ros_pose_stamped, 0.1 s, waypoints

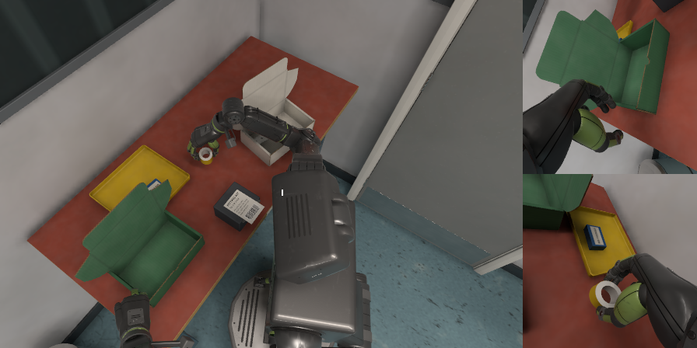R 372 -397 998, 1 2 -100, 96 28 2, 39, tips 14 18 124, 23 71 125, 6 73 125, -10 42 56, -22 41 51. L 431 133 1032, 36 -2 -93, -30 95 -14, 38, tips 15 -21 124, 24 -73 125, 6 -73 125, -10 -40 66, -22 -39 60. Base. Camera 124 224 1969, 4 -51 -86, -99 -13 3
right_pose: {position: {x: 0.3723, y: -0.3966, z: 0.9983}, orientation: {x: 0.601, y: 0.799, z: 0.010, w: 0.001}}
right_gripper: {position: 0.0389}
right_thumb: {thumb_x: 0.0143, thumb_y: 0.0179, thumb_z: 0.1241}
right_index: {index_x: 0.0232, index_y: 0.0711, index_z: 0.1251}
right_middle: {middle_x: 0.0064, middle_y: 0.0726, middle_z: 0.1252}
right_ring: {ring_x: -0.0103, ring_y: 0.0419, ring_z: 0.0564}
right_little: {little_x: -0.0216, little_y: 0.0414, little_z: 0.0515}
left_pose: {position: {x: 0.4305, y: 0.1328, z: 1.0317}, orientation: {x: -0.160, y: 0.970, z: -0.041, w: 0.179}}
left_gripper: {position: 0.0377}
left_thumb: {thumb_x: 0.0149, thumb_y: -0.0206, thumb_z: 0.1241}
left_index: {index_x: 0.0237, index_y: -0.0731, index_z: 0.1252}
left_middle: {middle_x: 0.0065, middle_y: -0.0733, middle_z: 0.1249}
left_ring: {ring_x: -0.0097, ring_y: -0.0403, ring_z: 0.0662}
left_little: {little_x: -0.0216, little_y: -0.0388, little_z: 0.0600}
base: {forward: 0.0000, left: 0.0000, turn_left: 0.000}

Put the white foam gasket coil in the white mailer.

right_pose: {position: {x: 0.3178, y: -0.4070, z: 0.9952}, orientation: {x: 0.597, y: 0.802, z: 0.008, w: -0.004}}
right_gripper: {position: 0.0244}
right_thumb: {thumb_x: 0.0149, thumb_y: 0.0295, thumb_z: 0.1223}
right_index: {index_x: 0.0226, index_y: 0.0650, index_z: 0.1239}
right_middle: {middle_x: 0.0062, middle_y: 0.0675, middle_z: 0.1239}
right_ring: {ring_x: -0.0106, ring_y: 0.0421, ring_z: 0.0561}
right_little: {little_x: -0.0212, little_y: 0.0414, little_z: 0.0514}
left_pose: {position: {x: 0.4307, y: 0.1329, z: 1.0319}, orientation: {x: -0.160, y: 0.970, z: -0.041, w: 0.179}}
left_gripper: {position: 0.0378}
left_thumb: {thumb_x: 0.0150, thumb_y: -0.0202, thumb_z: 0.1240}
left_index: {index_x: 0.0235, index_y: -0.0723, index_z: 0.1249}
left_middle: {middle_x: 0.0065, middle_y: -0.0739, middle_z: 0.1246}
left_ring: {ring_x: -0.0099, ring_y: -0.0399, ring_z: 0.0663}
left_little: {little_x: -0.0214, little_y: -0.0388, little_z: 0.0601}
base: {forward: 0.0000, left: -0.0001, turn_left: 0.000}
